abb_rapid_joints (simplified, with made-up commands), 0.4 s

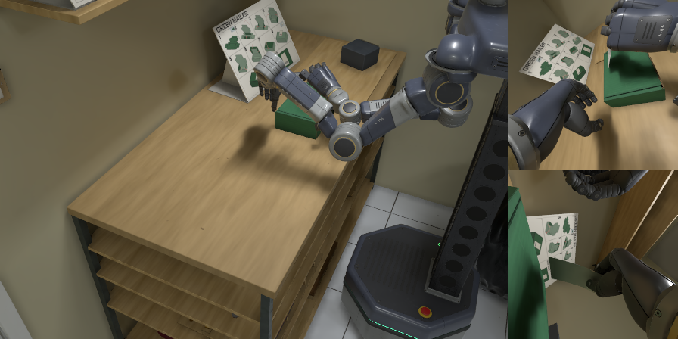R joints 86 -57 -88 71 11 63 -118, 500 -36 989, 39 -90 -22, 74 17 65, 0, tips 15 41 124, 18 51 125, 3 50 125, -12 47 122, -28 49 109. L joints 17 51 -15 72 53 -100 -54, 573 144 958, 4 -10 -99, -36 93 -10, 37, tips 15 -21 124, 21 -73 125, 4 -73 125, -12 -74 122, -28 -75 109. Torso joints 566. Base. Camera 68 1361 1762, 33 -70 -64, -90 -43 0
T_ROB_R: MoveAbsJ [85.5,-56.8,-88.4,71.0,10.8,63.3,-118.4], v10, fine, tool0;
T_ROB_R: g_MoveTo 0.0;
T_ROB_R: Set_thumb [14.6,40.6,123.9];
T_ROB_R: Set_index [17.7,50.7,125.5];
T_ROB_R: Set_middle [3.5,49.6,125.4];
T_ROB_R: Set_ring [-12.1,46.9,122.0];
T_ROB_R: Set_little [-27.8,49.4,109.0];
T_ROB_L: MoveAbsJ [16.6,50.7,-14.8,72.4,53.5,-99.9,-54.2], v10, fine, tool0;
T_ROB_L: g_MoveTo 37.1;
T_ROB_L: Set_thumb [14.9,-21.0,124.2];
T_ROB_L: Set_index [21.1,-73.1,125.3];
T_ROB_L: Set_middle [3.9,-73.0,125.5];
T_ROB_L: Set_ring [-12.3,-73.7,121.8];
T_ROB_L: Set_little [-28.0,-75.3,109.3];
Set_torso [565.6];
Set_base [0.0,0.0,0.0];

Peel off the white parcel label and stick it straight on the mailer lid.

T_ROB_R: MoveAbsJ [86.3,-56.8,-88.8,69.3,10.0,64.8,-118.4], v20, fine, tool0;
T_ROB_R: Set_thumb [15.4,61.6,115.0];
T_ROB_R: Set_index [19.6,34.7,118.5];
T_ROB_R: Set_middle [4.1,44.5,123.0];
T_ROB_R: Set_ring [-12.1,47.3,121.8];
T_ROB_R: Set_little [-27.7,49.4,109.0];
T_ROB_L: MoveAbsJ [16.5,50.9,-14.8,72.2,53.6,-100.0,-54.3], v10, fine, tool0;
T_ROB_L: g_MoveTo 37.5;
T_ROB_L: Set_thumb [14.9,-20.4,125.0];
T_ROB_L: Set_index [21.0,-72.9,125.5];
T_ROB_L: Set_middle [3.9,-73.2,125.6];
T_ROB_L: Set_ring [-12.3,-73.8,121.8];
T_ROB_L: Set_little [-27.9,-75.5,109.3];
Set_base [-0.1,0.2,0.0];
